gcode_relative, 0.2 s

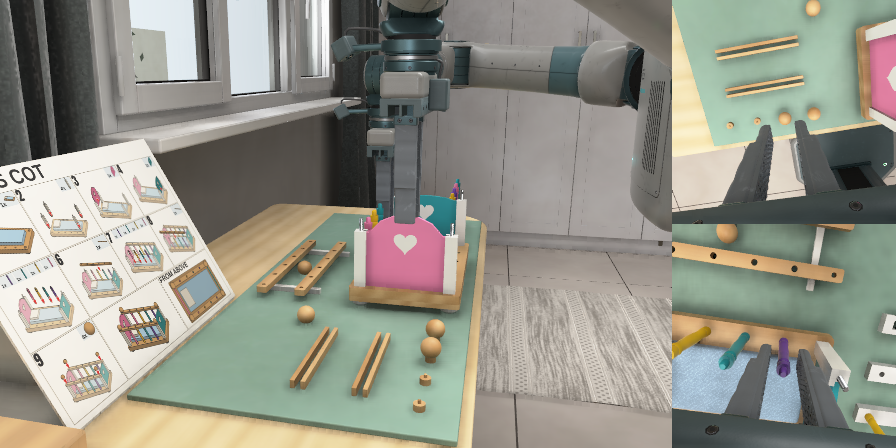R 540 -136 106, 0 0 -100, 1 -100 0, 30. L 444 252 205, 0 0 -100, -2 -100 0, 26. Base. Camera 343 985 374, 25 -94 -24, -97 -25 0

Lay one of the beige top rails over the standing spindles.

T1 G91 G1 X-0.4 Y0.5 Z41.5
T2 G91 G1 X21.6 Y-34.5 Z-4.9 A0.0 B0.0 C-9.2 S31.2
